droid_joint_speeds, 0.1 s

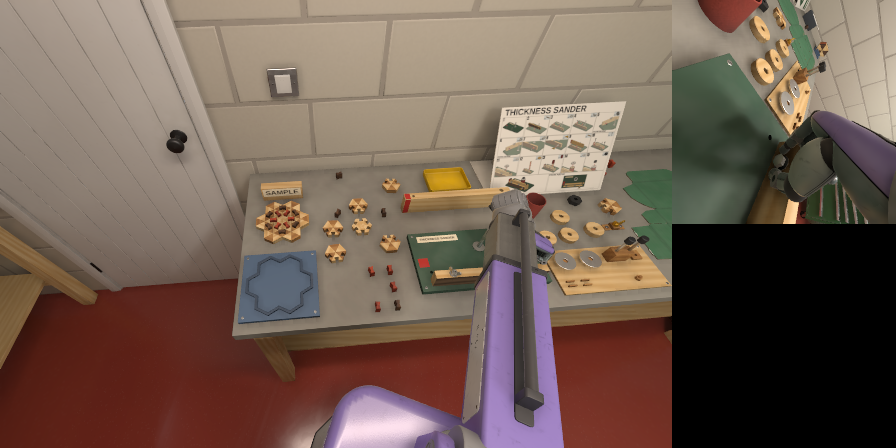R joints 4 79 136 -43 -83 63, 632 -171 48, -37 -14 -92, 37 -93 -1, 8, tips 15 28 121, 16 68 123, 7 33 75, -7 27 66, -17 30 60. Torso joints 699. Base. Camera 26 196 831, 57 20 -80, 33 -94 0

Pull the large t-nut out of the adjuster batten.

[-0.32, -0.37, -0.030, -1.23, -0.02, 1.07, 0.89, 0.000, 0.000, 0.000, 0.000, 0.000, 0.000, 0.000, -0.009, 0.039, -0.003, 0.024, 0.050, -0.003, 0.009, 0.048, 0.000, 0.000, 0.000, 0.00]
